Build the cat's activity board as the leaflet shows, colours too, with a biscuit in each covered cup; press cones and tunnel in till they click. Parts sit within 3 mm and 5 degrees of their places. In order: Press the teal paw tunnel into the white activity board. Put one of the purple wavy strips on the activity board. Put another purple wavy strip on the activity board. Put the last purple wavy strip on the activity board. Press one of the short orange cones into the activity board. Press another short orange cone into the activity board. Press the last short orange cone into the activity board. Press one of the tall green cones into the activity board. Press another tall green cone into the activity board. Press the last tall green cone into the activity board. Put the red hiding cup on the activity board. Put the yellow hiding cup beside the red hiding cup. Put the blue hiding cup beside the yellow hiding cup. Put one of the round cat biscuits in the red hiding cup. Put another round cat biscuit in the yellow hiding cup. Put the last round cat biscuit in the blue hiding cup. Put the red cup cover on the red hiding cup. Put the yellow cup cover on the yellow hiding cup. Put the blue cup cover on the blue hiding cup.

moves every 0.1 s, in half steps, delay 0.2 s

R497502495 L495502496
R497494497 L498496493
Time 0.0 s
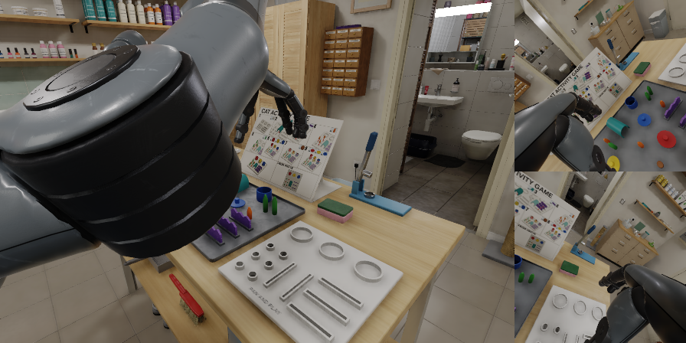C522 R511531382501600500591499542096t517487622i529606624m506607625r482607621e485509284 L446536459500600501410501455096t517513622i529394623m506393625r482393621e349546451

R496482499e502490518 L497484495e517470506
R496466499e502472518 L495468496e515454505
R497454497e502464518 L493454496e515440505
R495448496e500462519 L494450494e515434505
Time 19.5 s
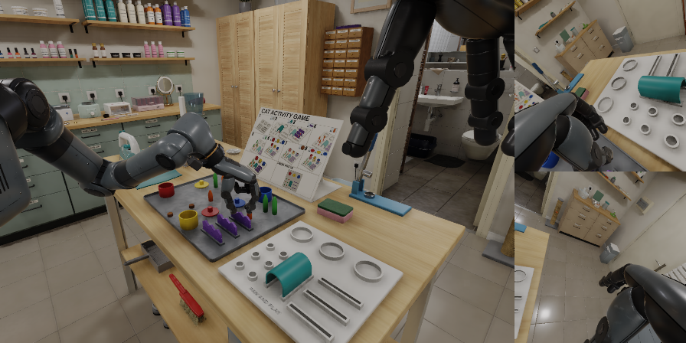C522 R539511300501600500599499512096t517487622i529606623m506607625r482607621e459493230 L493583403500600500405500469020t517472624i525434625m506435625r487460567e388574425

L465518541500464500500
L469520534500470500500
L476520528500476500500
L483520520502482501500
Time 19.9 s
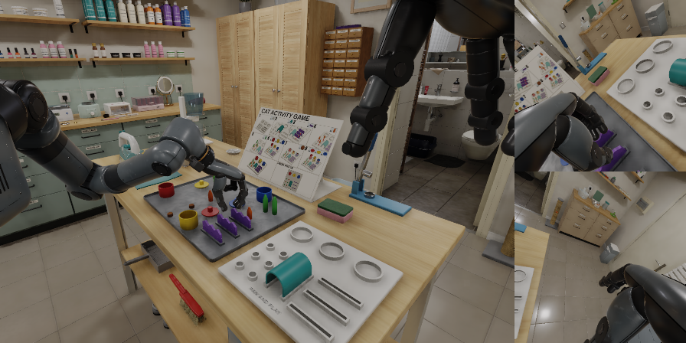C522 R539511301501600500599499512096t517487622i529606623m506607625r482607621e459493230 L486587412500600500417500445020t517472624i525434625m506435625r487460567e381576423

L490516509502486501500
L493510502
hold
hold
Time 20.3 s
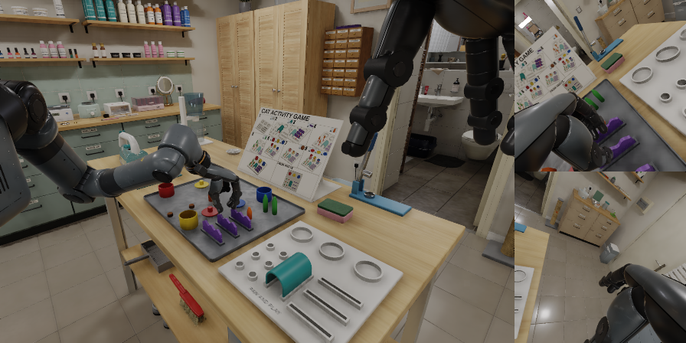C522 R539511301501600500599499512096t517487622i529606623m506607625r482607621e459493230 L484590416500600500424500435020t517472624i525434625m506435625r487460567e379577422

hold
L499514502
L499528504
L499546504
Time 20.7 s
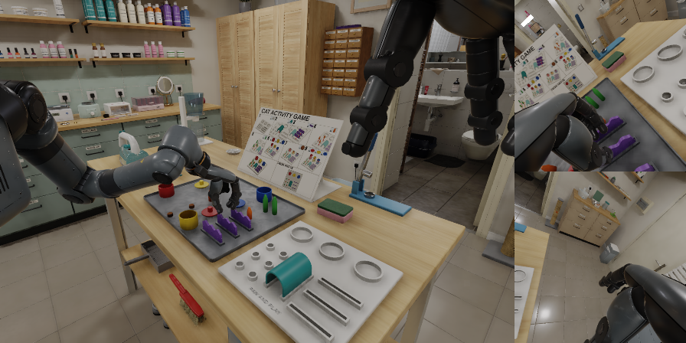C522 R539511301501600500599499512096t517487622i529606623m506607625r482607621e459493230 L484591416500600500424500435020t517472624i525434625m506435625r487460567e379577421

L497556501498498499500
L497548501
L496536501
L496518499
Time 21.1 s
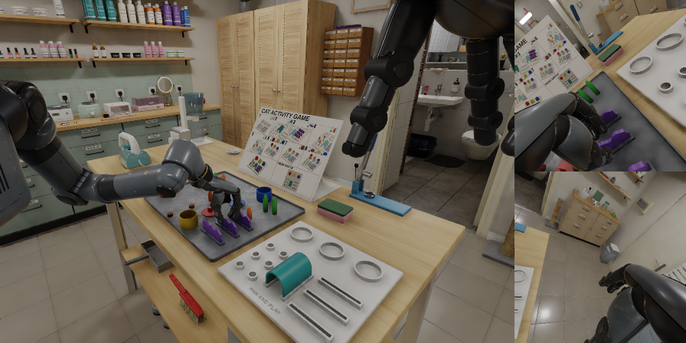C522 R539511301501600500599499512096t517487622i529606623m506607625r482607621e459493230 L484601417499600499425499434020t517472624i525434625m506435625r487460567e375577420

hold
hold
Lt500497500i500504500m500503500
Lt500495500i499506500m500505500
Lt500495500m500505500
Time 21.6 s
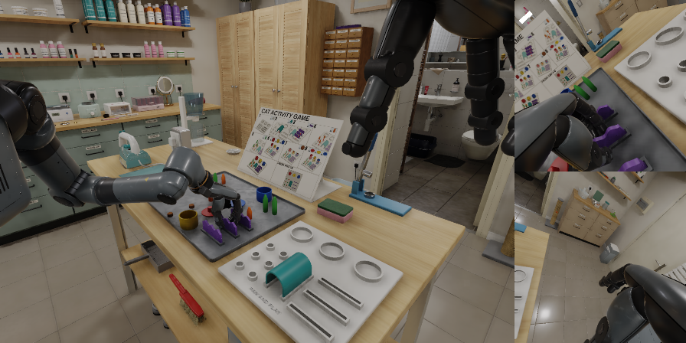C522 R539511300501600500599499512096t517487622i529606623m506607625r482607621e459493230 L484603417500600500425499434020t517471624i525435625m506435625r487460567e374578419

Lt500495500i499506500m500505500
Lt500496500i499506500m500505500
Lt500496500i499506500m500505500
Lt500495500i499506500m500505500
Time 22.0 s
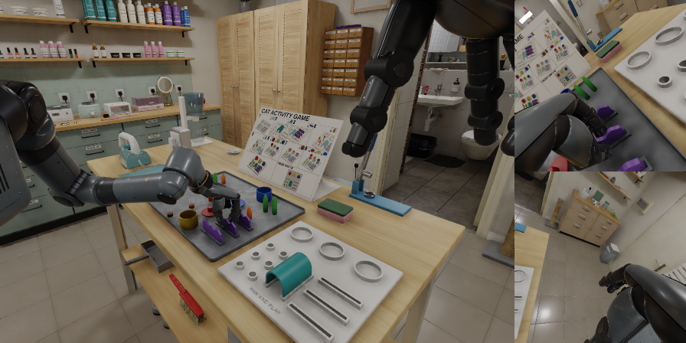C522 R539511301501600500599499512096t517487622i529606623m506607625r482607621e459493230 L484603417500600500425499434007t517465624i524442625m506442625r487460567e374578419

Lt500500499i500502499m500506500
Lt502485494i499509496m500507496r500500499
Lt504469486i499517492m500513492r500500497
Lt507458476i498522489m500518488
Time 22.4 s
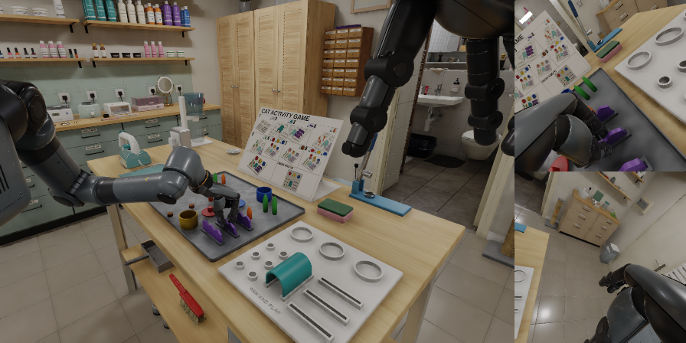C522 R539511301501600500599499512096t517487622i529606623m506607625r482607621e459493230 L484603417500600500425500434002t517465624i524446625m506446625r487460567e374578419

L496490499t506460477r500500497
L497474497t507461478i498523489m500519488r500500497
L502458488r500500497
L510448476i498524488r500500497
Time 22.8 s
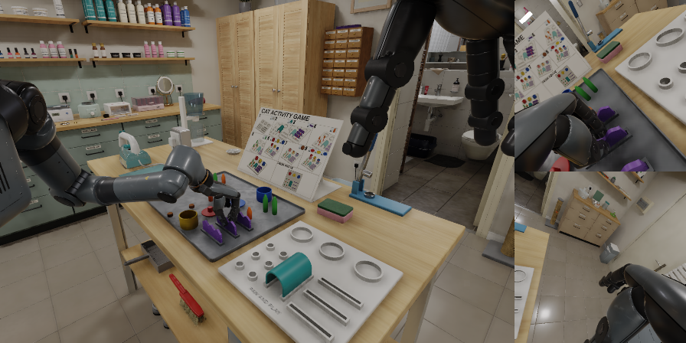C522 R539511301501600500599499512096t517487622i529606623m506607625r482607621e459493230 L484601416500600499425499434000t516461622i524445625m506446624r487460563e375578420

L524450455
L537456434r500499497e607504490
L543464422
L545470418
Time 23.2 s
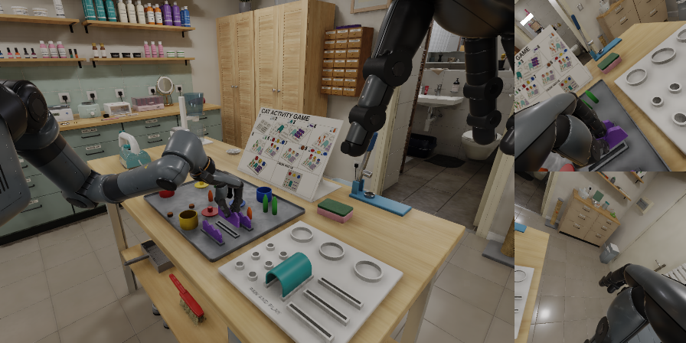C522 R539511301501600500599499512096t517487622i529606623m506607625r482607621e459494230 L489590407500600499425500434000t516461623i524446625m506446624r487459559e388579419

L545478418r500499498
L547482417
L548484415
L546488414
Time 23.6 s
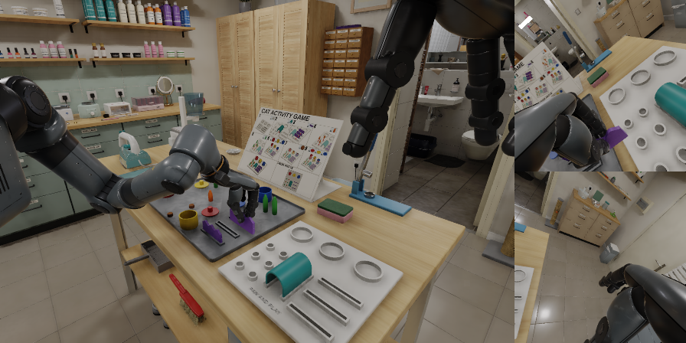C522 R539511300501600500599499512096t517487622i529606623m506607625r482607621e459494230 L500584389500600500425500434000t516461623i524446625m506446624r487458557e407579411

L546490414e587476449
L548494415e583472448
L548496415e575470441
L547500412499498497500e571466442
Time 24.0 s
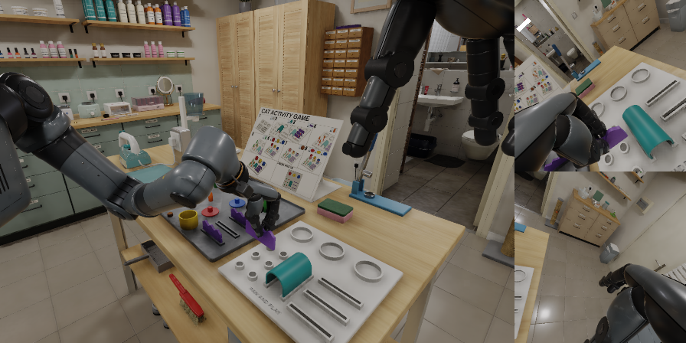C522 R539511300501600500599499512096t517487622i529606623m506607625r482607621e459494230 L511581370499600500425500434000t516461623i524446625m506446624r487458556e423576400

L547506412e574452457
L546512414498500499500e577438473
L544520420e573432476
L540532425e564434473
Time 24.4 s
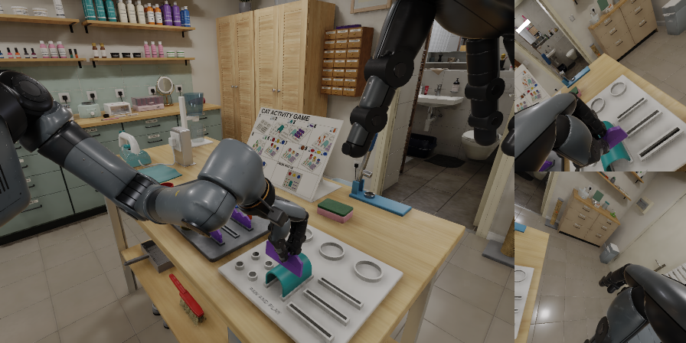C522 R539511300501600500599499512096t517487622i529606623m506607625r482607621e459493230 L522582351500600500426500433000t516461623i524446625m506446624r487458556e436568391

L526546450e548448483
L511554474e525472487
L503548492498500499500
L496536501
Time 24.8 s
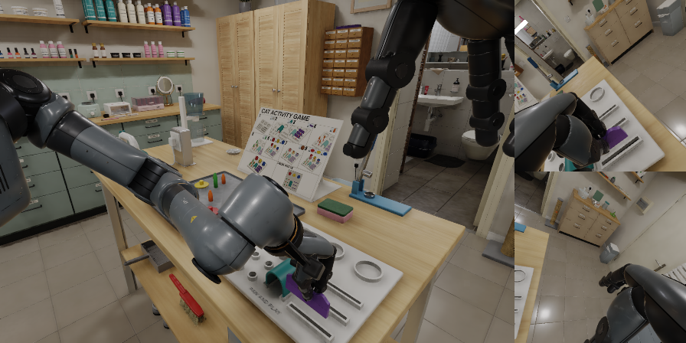C522 R540511300501600500599499512096t517487622i529606623m506607625r482607621e459494230 L529591339500600500426500433000t516461623i524446625m506446624r487458556e445559388

L495518503
L496506501
hold
hold
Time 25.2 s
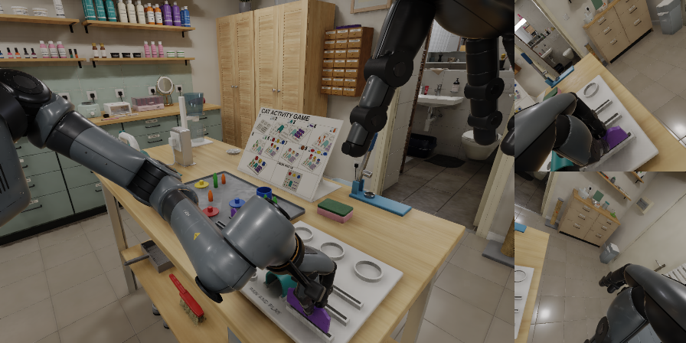C522 R539511301501600500599499512096t517487622i529606623m506607625r482607621e459493230 L529596339500600500426500433000t516461623i524446625m506446624r487458556e444560388

L497502497504500499500t508463479r500499500
L497502495509502499500
L497500495511502499500
L499500496510502501500
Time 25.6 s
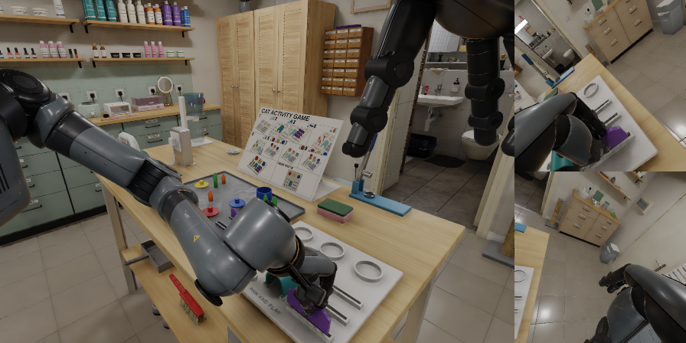C522 R539511301501600500599499512096t517487622i529606623m506607625r482607621e459493230 L529596338500600503425502434000t517461623i524446625m506446624r486457556e444560387

L499506497
L498508499
L499508502
L500508500501500498500
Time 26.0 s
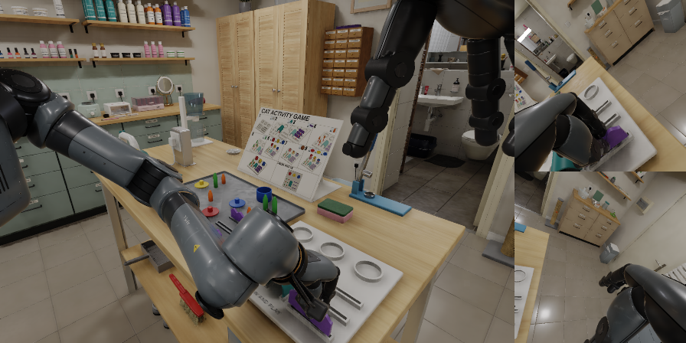C522 R539511300501600500599499512096t517487622i529606623m506607625r482607621e459493230 L530597338500600507425505434000t517461623i524446625m506446624r486457556e445559385

L496508499499500497500
L494506498495500496500
L493504502494500494500
L491506501492500493500
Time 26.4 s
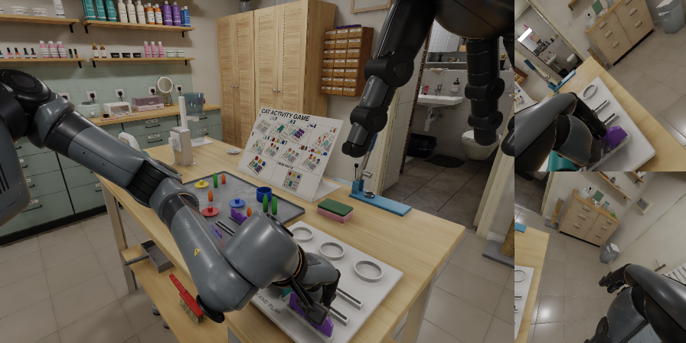C522 R539511300501600500599499512096t517487622i529606623m506607625r482607621e459493230 L530598338502600506425505434000t517461623i524445625m506446624r486457556e445560386

hold
hold
hold
L496506499
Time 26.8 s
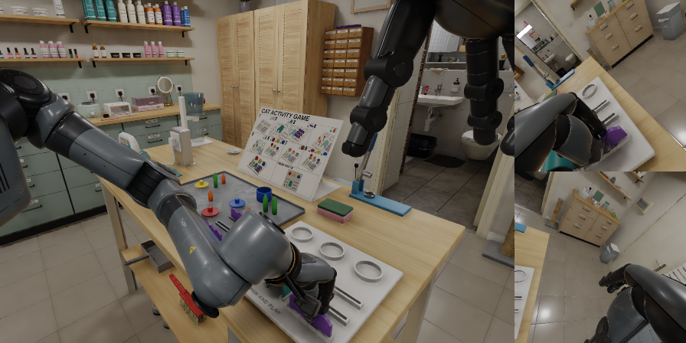C522 R539511301501600500599499512096t517487622i529606623m506607625r482607621e459493230 L530599338505600502425505434000t517461623i524445625m506446624r486457556e443561388

L496510501t505471486i498519491m500515491
L494510500t502490497i499507498m500505498
Lt500501500i500499500m500499500
Lt500501500i500499500m500499500
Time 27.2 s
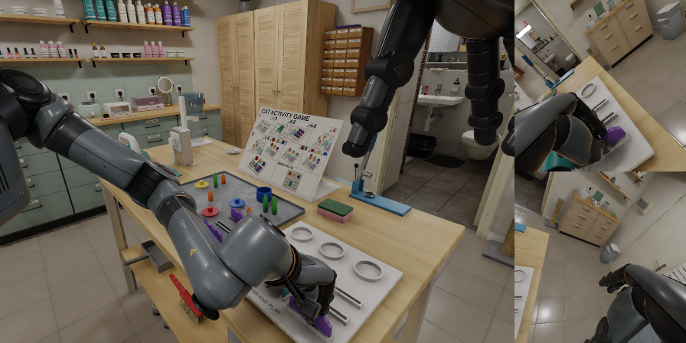C522 R539511301501600500599499512096t517487622i529606623m506607625r482607621e459493230 L530600338505600502425505434000t517462623i524445625m506445625r486457556e443562388

Lt500502499i500498499m500499499
Lt500502499i500498499m500498499
Lt500505500i501493500m500495500r500501502
Lt500508501i501491500m500492500r500501505
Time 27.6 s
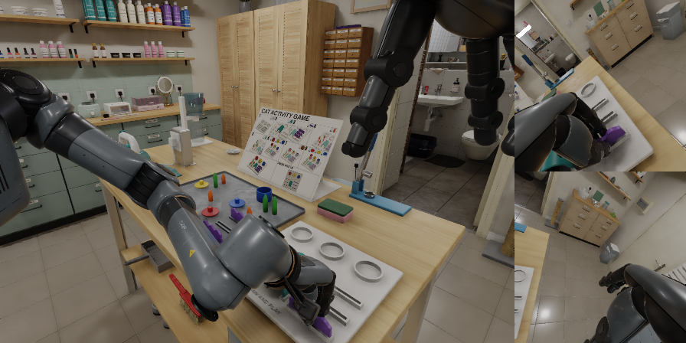C522 R539511300501600500599499512096t517487622i529606623m506607625r482607621e459493230 L530600338505600502425505434005t517464622i524442625m506443624r486457556e443562388

Lt500505501i501494500m500494500r500501505
R496500501 Li500498500m500497500r500501505
L497496501r500501505
L497486501r500501504
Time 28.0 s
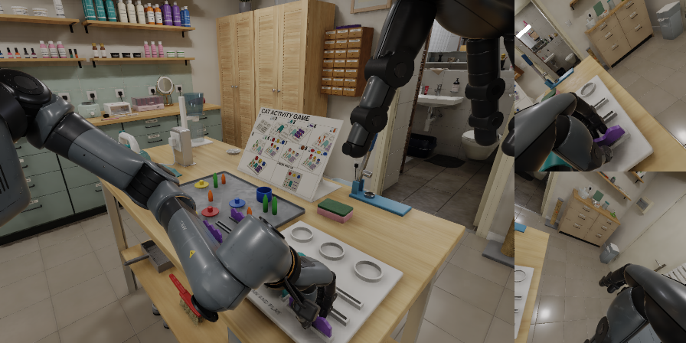C522 R539511300501600500599499512096t517487622i529606623m506607625r482607621e459493230 L530601338505600502425505434018t517471623i525435625m506436624r487458562e443562388

L497472501t500501500i500499499m500499500r500501503
L496452501e521474494
L494438506i500499500e523472501
R494500498 L483434532r500500501e511480523
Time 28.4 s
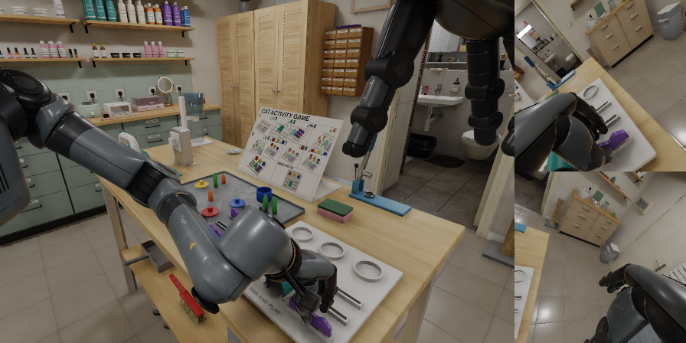C522 R539511301501600500599499512096t517487622i529606623m506607625r482607621e459493230 L530594339505600502425505434019t517471623i525435624m506435624r487460566e444560389

L467444565
L457462585499500502500
L453478594
L452490598
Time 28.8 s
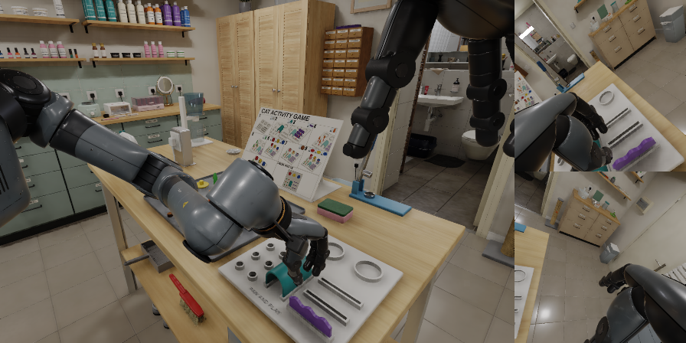C522 R539511300501600500599499512096t517487622i529606623m506607625r482607621e459494230 L524582351505600502425505434020t517471623i525434625m506435624r487460567e441560400

L453496596501500503500e459500571
L453500594e455496569
L453502594501500504500e449496563
L453506596e445494557
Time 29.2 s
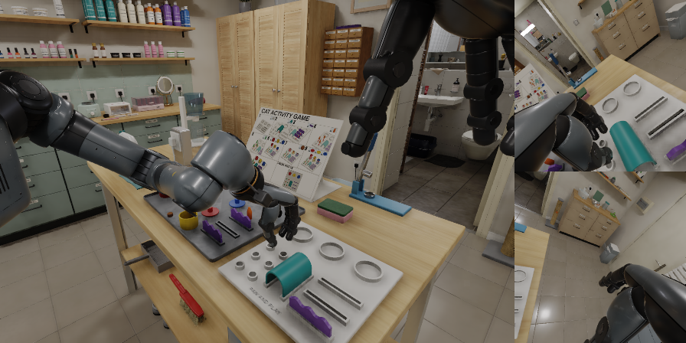C522 R539511300501600500599499512096t517487622i529606623m506607625r482607621e459494230 L515580372504600501425504434020t517471623i525434625m506435624r487460567e429562417

L453508596e441492556
L453510596499500502500
L453512596
L453514594
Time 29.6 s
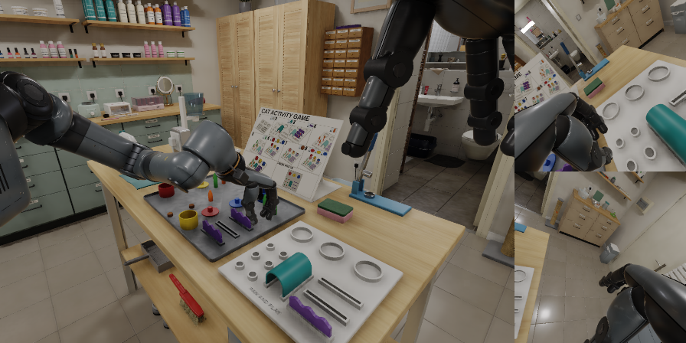C522 R539511301501600500599499512096t517487622i529606623m506607625r482607621e459494230 L505582394502600501425502434020t517471623i525434625m506435624r487460567e412561431

L453516596501500503500
L453518596e438472532
L452522591499500502500e442470527
L458522579
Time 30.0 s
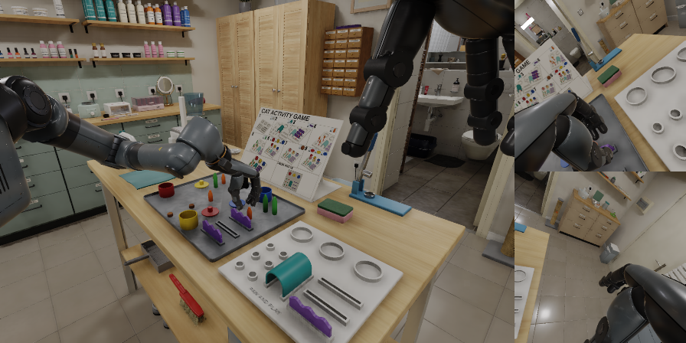C522 R539511300501600500599499512096t517487622i529606623m506607625r482607621e459493230 L495585415501600501424501434020t517471623i525434625m506435624r487460567e392556441

L466522564
L476522547
L484520528500500500500
L489512513
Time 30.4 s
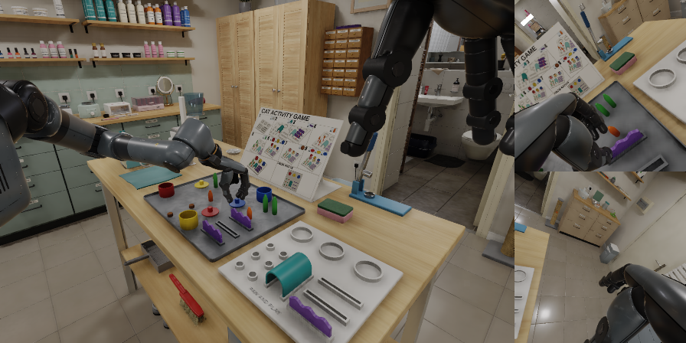C522 R539511301501600500599499512096t517487622i529606623m506607625r482607621e459494230 L489589430500600500424500434020t517471623i525434625m506435624r487460567e379551444

L494504504502500501500
hold
L496500499
L496502499
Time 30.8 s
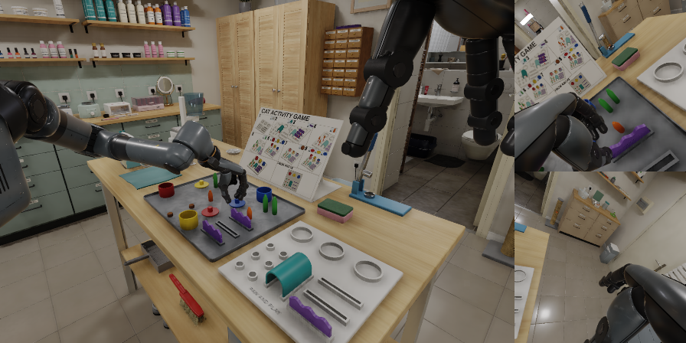C522 R539511300501600500599499512096t517487622i529606623m506607625r482607621e459494230 L488591431500600500424500435020t517471623i525434625m506435624r487460567e377551444

L496512501
L494526504
L494544504498498499500
L497556503
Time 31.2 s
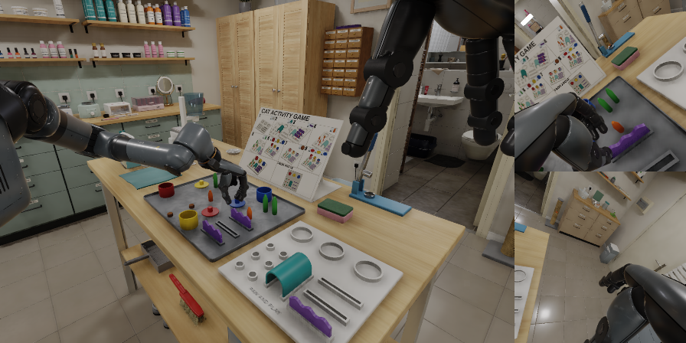C522 R539511300501600500599499512096t517487622i529606623m506607625r482607621e459494230 L488593432500600501424500435020t517471623i525434625m506435624r487460567e377552444

L497548503
L496532501
L494518498
hold
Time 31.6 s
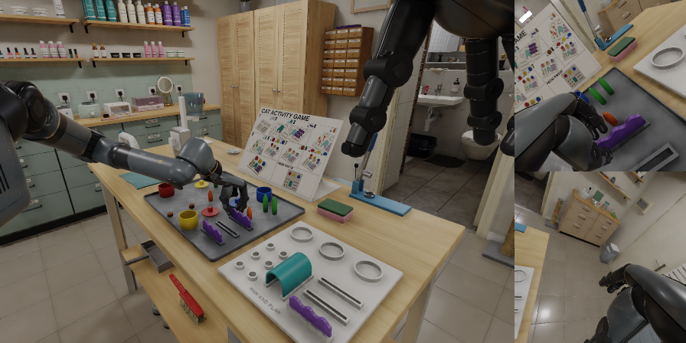C522 R539511301501600500599499512096t517487622i529606623m506607625r482607621e459494230 L488603432500600500425500434020t517471623i525434625m506435624r487460567e376555442

hold
Lt500498500i500504500m500502500
Lt500496500i499506499m500505500
hold
Lt500496500i499506500m500505500
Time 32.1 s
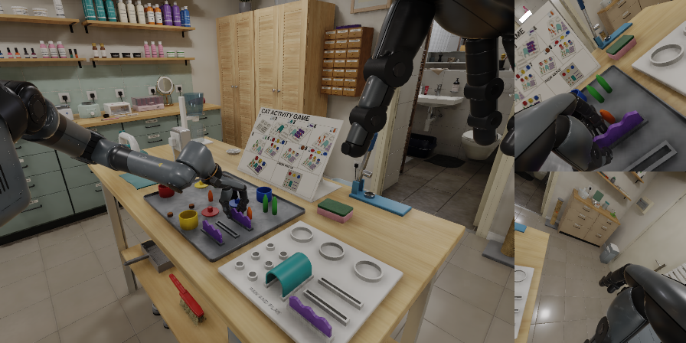C522 R539511301501600500599499512096t517487622i529606623m506607625r482607621e459494230 L488604432500600500425500434018t517471623i525436625m506436624r487460567e376555442

Lt500497500m500505500
Lt500497500i500504500m500505500
Lt500497500i499506500m500505500
Lt500497500m500505500
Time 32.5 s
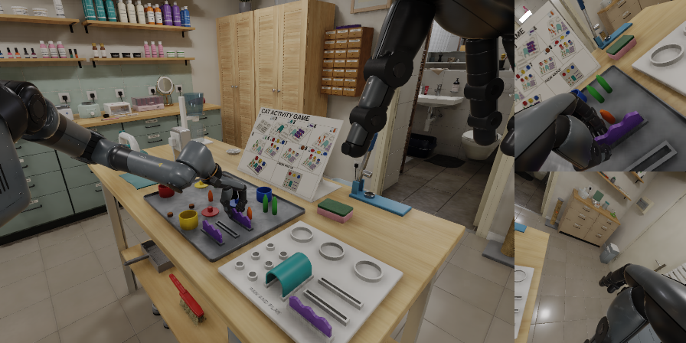C522 R539511301501600500599499512096t517487622i529606623m506607625r482607621e459494230 L488604432500600500425500434007t517466623i524443625m506442625r487460567e376555442

Lt501500500i500501500m500501500
Lt502484494i500507496m500506496r500500498
Lt504469485i499514492m500513491r500500497
Lt506460477i498520489m500518488
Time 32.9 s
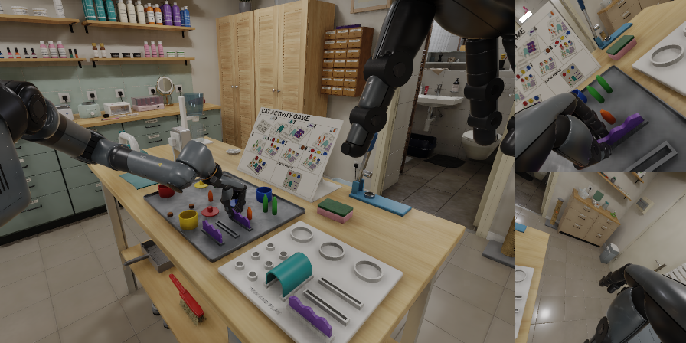C522 R539511301501600500599499512096t517487622i529606623m506607625r482607621e459494230 L488604432500600500425500434004t517466624i524445625m506445625r487460567e376555442

L496498501t506463479r500500497
L496488501t506464480m500519489r500500497
L497474497e534496505
L502460488i498521490r500500497
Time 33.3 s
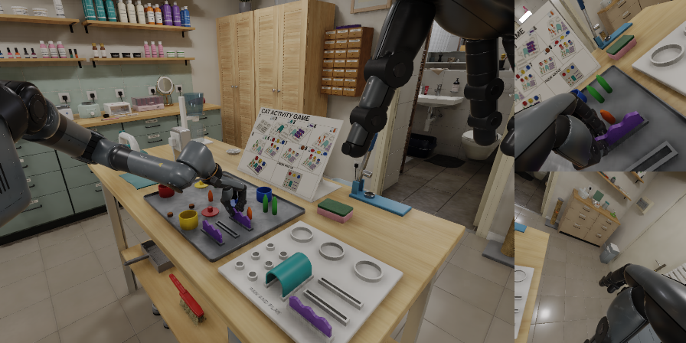C522 R539511301501600500599499512096t517487622i529606623m506607625r482607621e459494230 L488603432500600500425500434000t516461622i524446624m506446624r487460563e376555442

L510448478
L524448455
L535454434500498500500r500499497
L542464421
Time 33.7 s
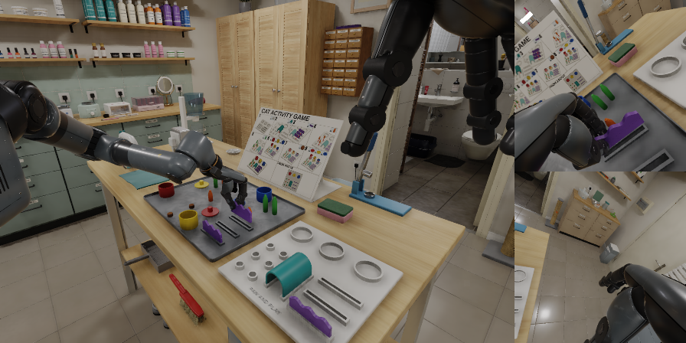C522 R539511301501600500599499512096t517487622i529606623m506607625r482607621e459494230 L490593429500600500425500434000t516461622i524445624m506446624r487460560e382554443

L545470418
L545476416
L545480416i498521489r500499499e612512456
L546484414e610506451
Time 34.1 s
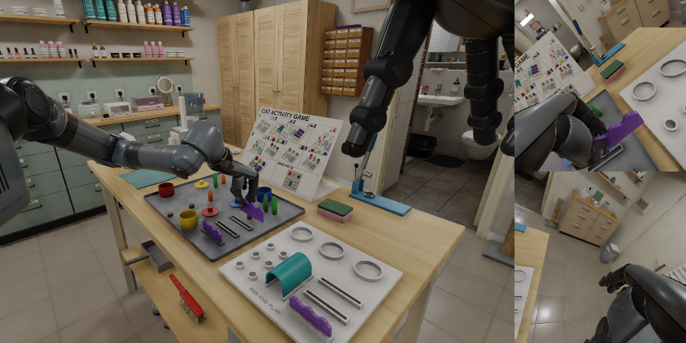C522 R539511300501600500599499512096t517487622i529606623m506607625r482607621e459493230 L500586411500600500425500433000t516461622i524445624m506446624r487459557e401559437

R496500499 L545488416
L546490414
L546492414
L546496414
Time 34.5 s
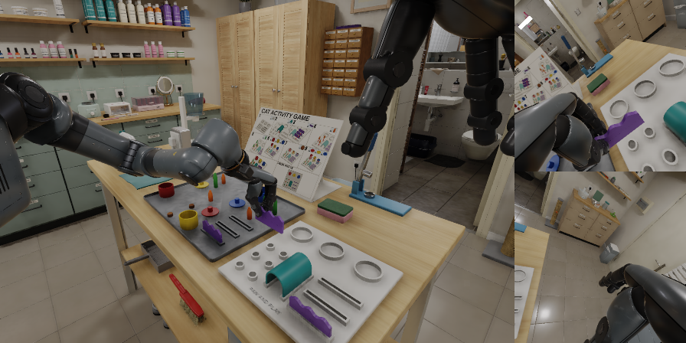C522 R539511301501600500599499512096t517487622i529606623m506607625r482607621e459494230 L511582392500600500425500433000t516461622i524445624m506446624r486458557e420561426

L546500414
L547504412498498499500e576480425
L546510414
L545520418
